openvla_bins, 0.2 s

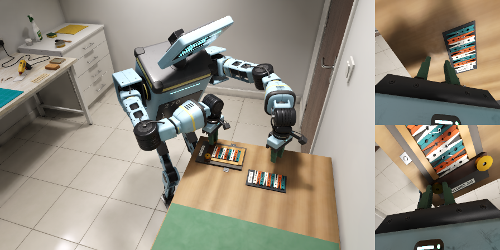R 123 72 1306, 7 78 62, -61 52 -60, 25. L 373 134 1151, 6 79 61, -77 43 -48, 34. Base. Camera 913, -6 -78 -62

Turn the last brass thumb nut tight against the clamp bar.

128 128 128 133 197 183 37 128 128 128 128 128 128 78 128 128 128
